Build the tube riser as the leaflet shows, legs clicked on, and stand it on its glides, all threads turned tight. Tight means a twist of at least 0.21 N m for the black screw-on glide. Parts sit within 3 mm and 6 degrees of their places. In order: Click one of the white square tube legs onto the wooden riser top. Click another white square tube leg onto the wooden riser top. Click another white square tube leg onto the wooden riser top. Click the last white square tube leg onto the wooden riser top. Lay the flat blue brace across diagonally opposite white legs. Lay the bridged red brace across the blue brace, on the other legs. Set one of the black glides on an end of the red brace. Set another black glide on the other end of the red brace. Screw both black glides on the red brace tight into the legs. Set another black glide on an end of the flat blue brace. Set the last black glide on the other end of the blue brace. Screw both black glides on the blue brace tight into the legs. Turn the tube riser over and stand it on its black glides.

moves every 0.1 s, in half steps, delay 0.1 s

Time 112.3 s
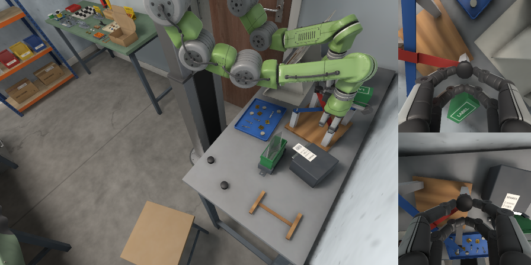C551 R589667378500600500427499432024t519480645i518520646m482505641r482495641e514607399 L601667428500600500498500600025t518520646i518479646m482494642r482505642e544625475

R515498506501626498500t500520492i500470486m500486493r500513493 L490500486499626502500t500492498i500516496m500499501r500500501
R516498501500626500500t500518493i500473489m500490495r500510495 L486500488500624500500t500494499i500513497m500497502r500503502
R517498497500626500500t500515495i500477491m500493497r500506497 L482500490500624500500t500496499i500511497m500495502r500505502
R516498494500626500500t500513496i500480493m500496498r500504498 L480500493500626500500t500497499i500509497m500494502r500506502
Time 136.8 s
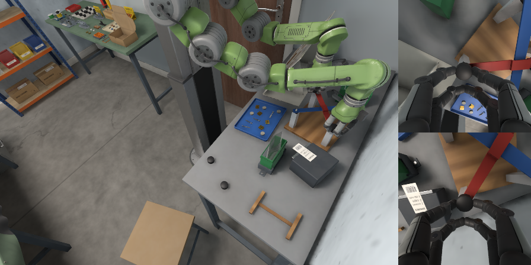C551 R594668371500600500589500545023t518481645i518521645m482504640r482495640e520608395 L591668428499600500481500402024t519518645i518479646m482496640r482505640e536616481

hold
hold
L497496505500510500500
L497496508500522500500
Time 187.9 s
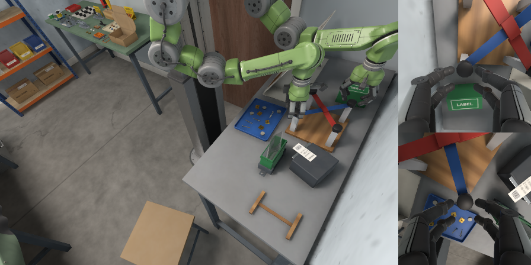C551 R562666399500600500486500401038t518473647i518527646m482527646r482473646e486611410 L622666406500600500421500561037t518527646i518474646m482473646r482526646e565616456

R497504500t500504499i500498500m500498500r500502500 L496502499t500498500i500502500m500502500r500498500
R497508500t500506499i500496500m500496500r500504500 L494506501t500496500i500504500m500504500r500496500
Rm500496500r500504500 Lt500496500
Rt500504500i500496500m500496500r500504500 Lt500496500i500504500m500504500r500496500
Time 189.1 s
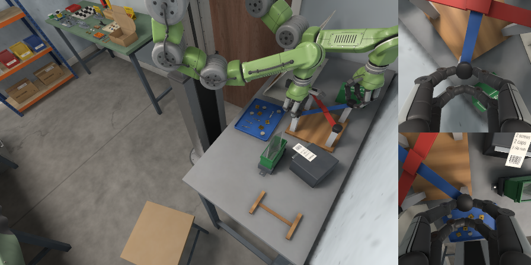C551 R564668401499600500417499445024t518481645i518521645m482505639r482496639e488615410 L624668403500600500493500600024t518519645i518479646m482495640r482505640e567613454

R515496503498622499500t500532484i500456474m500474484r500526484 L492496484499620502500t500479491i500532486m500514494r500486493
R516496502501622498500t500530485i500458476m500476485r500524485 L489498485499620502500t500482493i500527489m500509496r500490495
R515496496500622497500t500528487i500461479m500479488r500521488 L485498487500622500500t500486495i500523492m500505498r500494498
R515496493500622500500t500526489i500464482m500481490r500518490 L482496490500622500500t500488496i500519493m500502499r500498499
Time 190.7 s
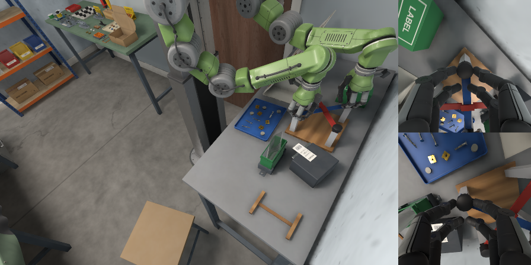C551 R568668393500600500595500530027t518479647i518522646m482511644r482489643e494624408 L615667403500600500480500402027t519522647i518479647m482487644r482513644e559609458

R480500503500620500500t500512496i500486495m500495498r500505498 L508498516502620501500t500493498i500508498m500500501r500499500
R481500506500620500500t500514495i499483494m500491496r500509496 L511498515500620500500t500489497i500513496m500506498r500494498
R483498510500622500500t500515495i499482494r500509497 L514498512499622502500t500484494i500521492m500514494r500486494
R485498511500614500500t500513496i499483495m500496499r500504499 L514498508500614500500t500483494i500523491m500515493r500486494
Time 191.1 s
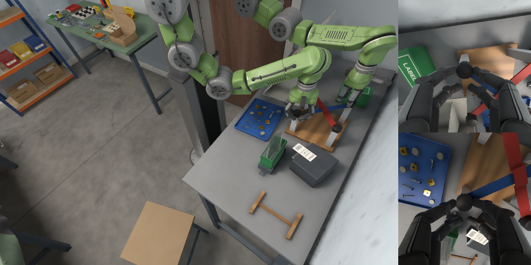C551 R565668394500600500591500457026t518479647i518521646m482509643r482491642e492626408 L617668406500600500419500441026t519521647i518479647m482486645r482513644e560607459

R491498509500574500500t500512497i499486496m500500501r500500501 L509498504500574500500t500487496i500518494m500506498r500495498
R495498504500530500500t501509498i499489497m500503502r500496502 L503498502500530500500t500490497i500514496m500498501r500502501
Rt501507498i499491498m500505502r500494502 Lt499493498i501511497m500495502r500505502
Rt501506498i499493498m500507502r500493502 Lt499494498i501508498m500493503r500507503
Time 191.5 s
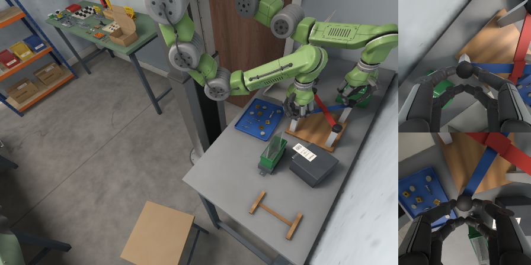C551 R563668395500600500555500417026t518479647i518521647m482508643r482492643e490627408 L619668407500600500400500492026t519521647i518479647m482493642r482507642e561604459

Rt500504498i499495498m500504501r500496501 Lt500496499i500506499m500495502r500504502
Rt500502500i500498500m500499500r500501500 Lt500498500i500502500m500501500r500499500
R499498502t499500500i500501500m500496499r500504499 L499496502t501500500i500500499m500504498r500496498
R499494502t500499500i500501500m500497499r500503499 L499494502t500501500i500499500m500503498r500497498
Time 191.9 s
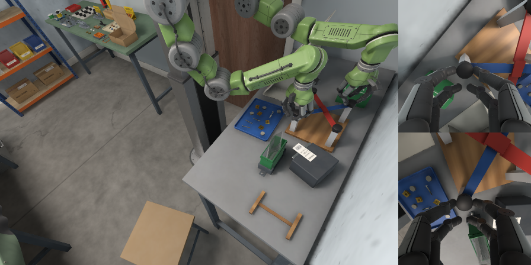C551 R563668395500600500555500417027t519478647i518522647m482513644r482487644e490627408 L619667407500600500400500492027t519522647i518478647m482488644r482512644e561604459

R500492500500492500500t500498499i500502499m500500499r500500499 L497492500500492500500t500501500i500498500m500500499r500500499
R503494495500452500500t500498500i500502500m500502500r500498500 L491492499500450500500t500502499i500498500m500498500r500502500
R509496491500406500500t500495500i500505500m500508501r500492501 L483496496500406500500t500505499i500495500m500492501r500509501
R511498491500380500500t500496500m500513502r500488502 L480498493500382500500m500487503r500513503
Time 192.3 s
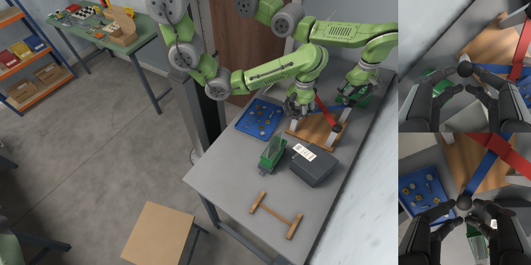C551 R563667395500600500565500424031t518476647i518524646m482511643r482489643e491626408 L619666407500600500402500479031t519524647i518476647m482490643r482510643e561604459

R515498493500374500500i500502500m500513503r500487503 L481500489501376498500t500503500i500498500m500487503r500513503
R517500497500374500500t500500499m500510502 L486498485501374498500t499500500m500490503r500510503
R519498501500376500500r500494501 L490498483501374498500t500499500m500494501
R517498507500376500500 L495498482498376499500t500499500r500504501
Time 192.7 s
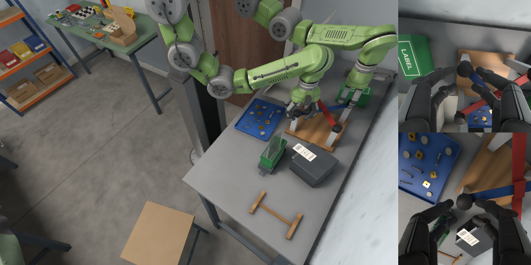C551 R567667393499600500599501512038t518473647i518527647m482524646r482476646e494623407 L615666404500600500462500408039t518528647i518473647m482476646r482524646e560608458

R515498510500374500500m500502500r500498500 L498500482498376499500m500498500
R511500512501374498500 L501498481500374500500
R508498516501376498500 L504498483500374500500
R505498518500376500500 L509498487501376498500
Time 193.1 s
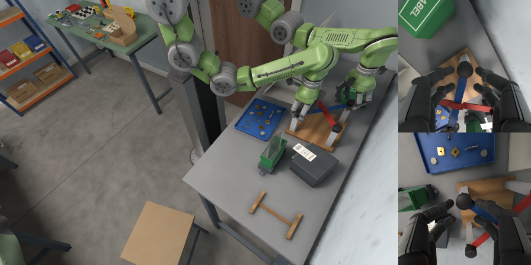C551 R570667395500600500554500584038t518473646i518527647m482527646r482474646e496621408 L616667400499600500547500412038t519527647i518473647m482474646r482526647e562610455

R501498520500374500500 L512498489501376498500
R496500519500374500500 L515496493501376498500
R492498519500376500500 L517498497498374499500
R487500518500376500500 L516498501498374499500
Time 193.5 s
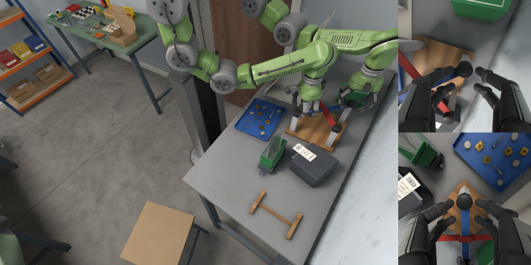C551 R571667398500600500479500598038t518473646i518527647m482527646r482474646e496619409 L618666398500600501595500469038t519527647i518473647m482474646r482527647e564610453

R487498515500376500500 L517498504500376500500
R483498510500374500500 L514498508501376498500
R480498508500374500500 L512498511501376498500
R479500505500374500500 L510498514501376498500
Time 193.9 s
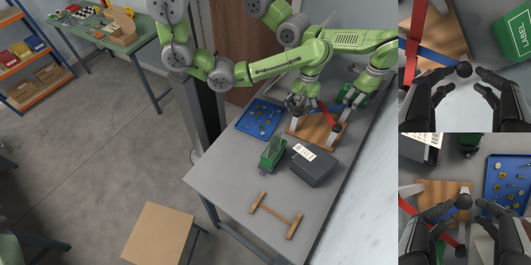C551 R568667402500600500407500536038t518473646i518527647m482527646r482474646e492617410 L622666399500600500577500563038t519527647i518473647m482474646r482527647e566611452

R479500502500376500500 L507498517498376499500
R479500495500376500500 L503498520498374499500
R481498492500376500500 L498498520500374500500
R484498489500374500500 L495498518500376500500
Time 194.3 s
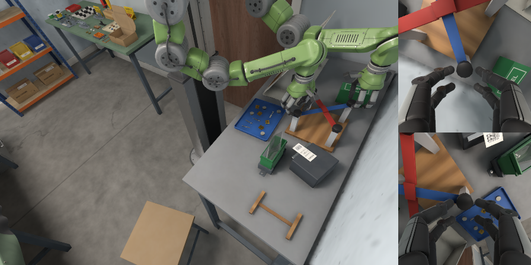C551 R564667401500600500413500451038t518473646i518527647m482527646r482474646e488615410 L624666403500600500500500600038t519527647i518473647m482474646r482527647e566614454

R485498487500382500500 L491500516500384500500
R490500490500424500500 L492500511500424500500
R495500497500470500500 L495498507
hold
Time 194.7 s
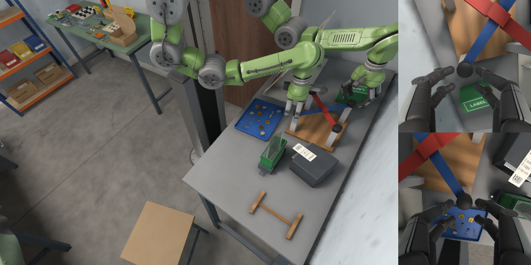C551 R562667399500600500462500407038t518473646i518527647m482527646r482474646e486613410 L623667405500600500438500579038t519527647i518473647m482474646r482527647e565616456

R500498500
Rt500502500i500497500m500498500r500502500 L498500499t500497500i500504499m500502500r500497500
R497504500t500508500i500491500m500492500r500507500 L498504499501500498500t500491500i500509499m500508500r500492500
R497510500t500511500i500488500m500488500r500511500 L497508500t500488500i500512500m500511501r500488500
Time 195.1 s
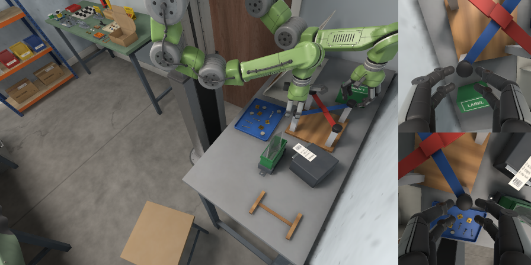C551 R562667399500600500463500407036t518474646i518526647m482526646r482474646e486613410 L623667405500600500438500579035t519525647i518475647m482475646r482525647e565616456

R497508500t500503500i500498499m500498500r500502500 L496506502500500500500t500495498i500507498m500507498r500493498
Rt500512495i500481492m500483493r500517493 Lt500482491i500527488m500524488r500475488
Rt500528485i500458475m500463477r500537478 Lt500467480i500547468m500541471r500458471
R499502502500508500500t500541472i500445456m500450458r500550459 L498502499500508500500t500459472i500556454m500546461r500454460
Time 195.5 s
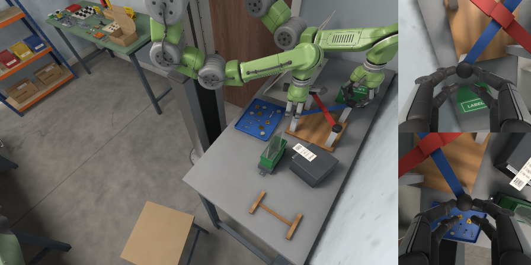C551 R562668399500600500463500407025t518479646i518521646m482513644r482487643e486614410 L623668406500600500438500579025t519520646i518479646m482492641r482507641e565616456

R503500507500548500500m500462468r500538468 L502500494500548500500t500460473i500554455m500536470r500464469
R506500512500592500500t500542472i500444455m500462469r500538469 L504500488500592500500t500458473i500556455m500538470r500462469
R511500512500616500500 L503500482500616500500
R513498509500622500500 L498498482500620500500m500537470
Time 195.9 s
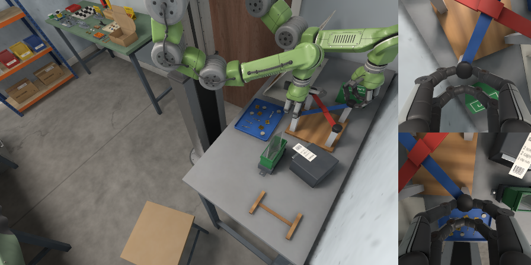C551 R563668401500600500436500424023t518481645i518521645m482504639r482495639e487615410 L624668404500600500466500594023t519519645i518479645m482495639r482504639e566615455

R514498508500624500500 L494498481500622500500
R515498503500624500500 L490500483500622500500
R516498499501622498500 L486498485500622500500
R515498496500622497500 L482498487500622500500
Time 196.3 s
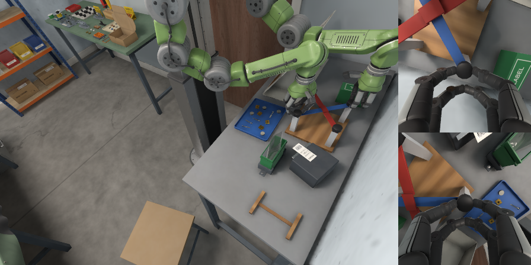C551 R567668402499600500400499499023t518481645i518521645m482504640r482495640e491617410 L624668401500600500549500587023t519519645i518479645m482495640r482504640e567612453

R513498492498622499500 L480498491500622500500
R511498488500624500500 L479498495500622500500
R508498486500624500500 L478498499500622500500
R506498485498622499500 L478498504500622500500
